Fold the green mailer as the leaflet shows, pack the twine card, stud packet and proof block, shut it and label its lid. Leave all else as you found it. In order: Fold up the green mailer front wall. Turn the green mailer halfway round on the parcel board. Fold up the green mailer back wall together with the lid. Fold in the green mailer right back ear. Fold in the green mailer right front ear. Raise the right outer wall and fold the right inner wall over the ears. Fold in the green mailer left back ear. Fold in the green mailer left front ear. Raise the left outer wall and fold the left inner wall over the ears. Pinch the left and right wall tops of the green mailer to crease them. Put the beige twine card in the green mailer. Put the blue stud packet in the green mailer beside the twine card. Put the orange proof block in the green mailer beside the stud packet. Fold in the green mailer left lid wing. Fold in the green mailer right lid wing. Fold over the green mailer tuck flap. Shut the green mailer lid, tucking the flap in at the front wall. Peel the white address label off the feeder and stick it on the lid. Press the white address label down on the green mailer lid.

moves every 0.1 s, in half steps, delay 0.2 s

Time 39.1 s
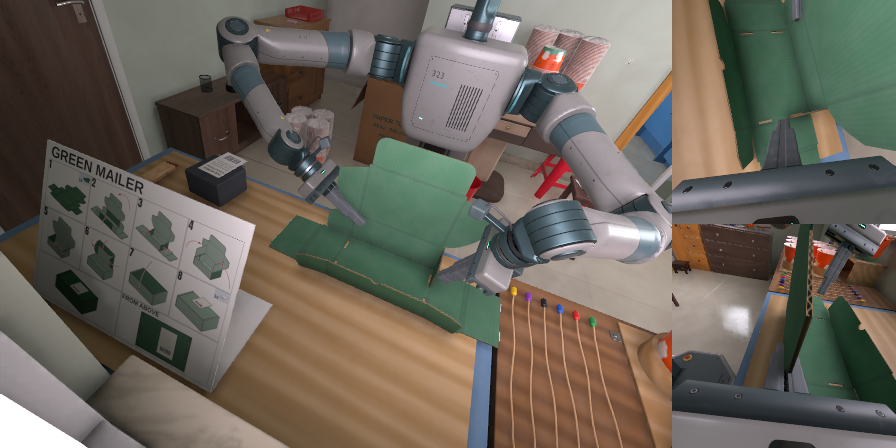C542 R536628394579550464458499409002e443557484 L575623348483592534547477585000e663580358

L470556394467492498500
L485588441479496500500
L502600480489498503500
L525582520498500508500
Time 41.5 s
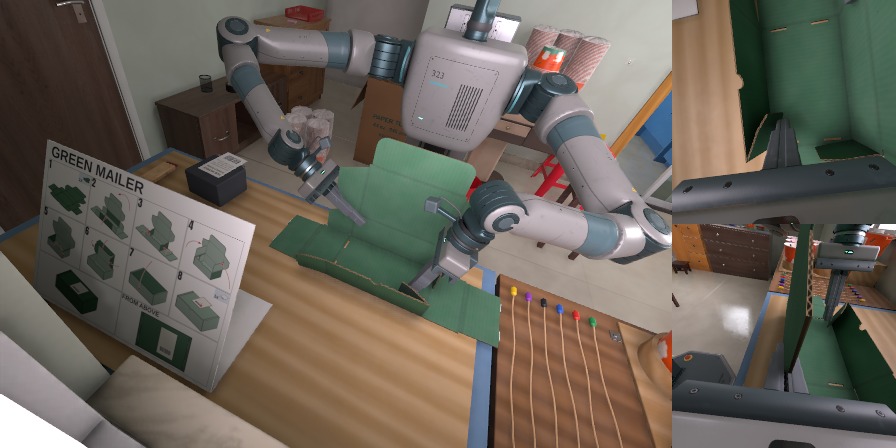C542 R536628394579550464458500409002e443557484 L560637350473596503539508592000e661588360

hold
hold
L500500500
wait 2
L534484500504502501500
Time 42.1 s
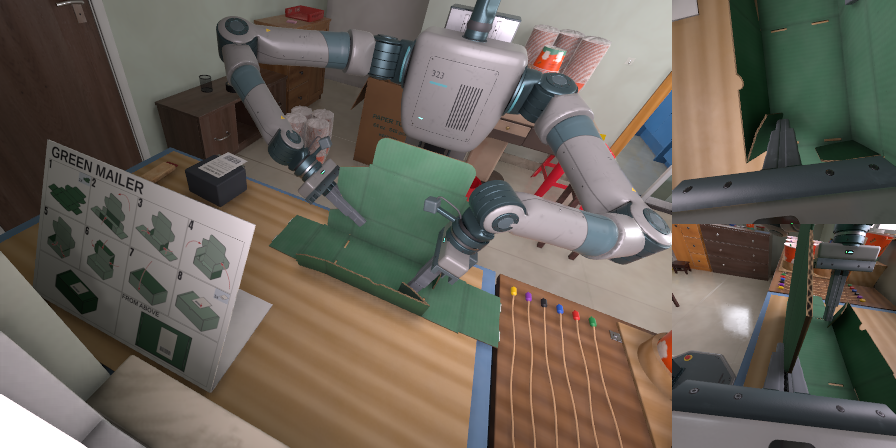C542 R536628394579550464458500409002e443557484 L560637350473596503539508592000e660588360

L569468501511500505500
L597452497519484506500
L607446494527466506500
L599444491534448504500
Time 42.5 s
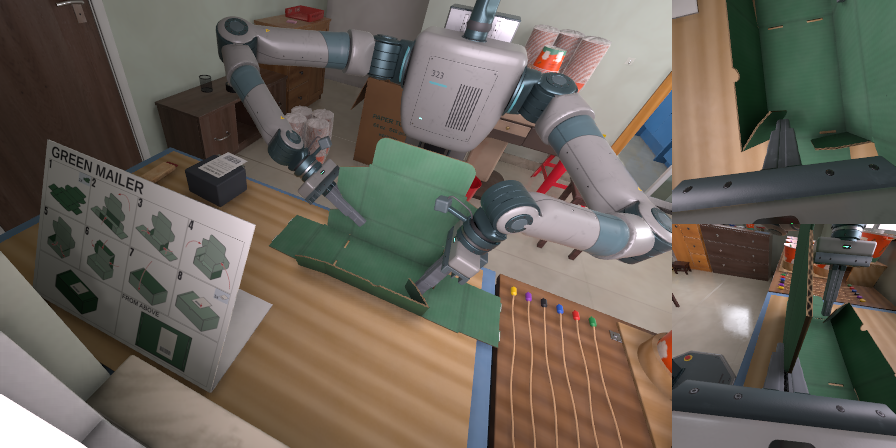C542 R536628394579550464458500409002e443557484 L566634349472596506538506592000e665587360

L587446490539434502500
L576448490542428501500
L573450487542424501500
R499496502499500496500 L574456483542424501500
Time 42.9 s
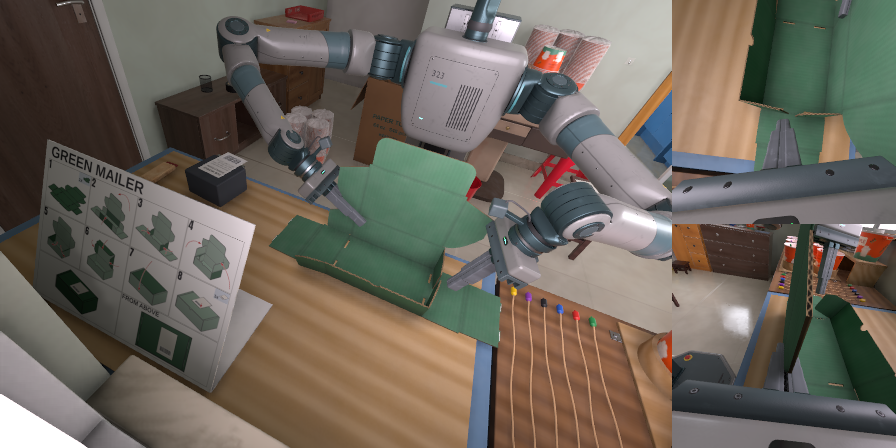C542 R536628394579550464458500409002e443557484 L581625348466593515510488599000e681585362

R497490503498500493500 L577464480542424501500
R495484503497500491500 L582478473542424499500
R494478505495500488500 L587490469545424497500
R494476505495500488500 L594506462547426498500
